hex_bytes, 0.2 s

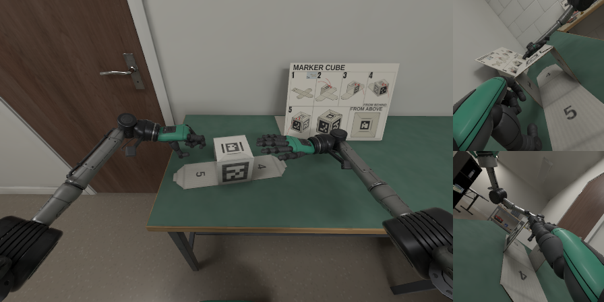R 161 419 374, -70 71 -11, -70 -71 -10, 28, tips 55 104 74, 26 140 102, 4 153 102, -17 145 98, -39 123 85. L -107 403 413, 48 87 7, -86 49 -12, 27, tips 17 -18 106, 16 -76 107, 6 -44 75, -10 -40 67, -21 -39 60. Base. Head 0 34. Camera 1258, 0 69 72, 100 0 0

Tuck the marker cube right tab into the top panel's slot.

8347C086D7E3800800B508008008008008008008008008008008008008008008007867468229B77FD7CFB7F800800800800800800800800800800800800800800800800800800800800
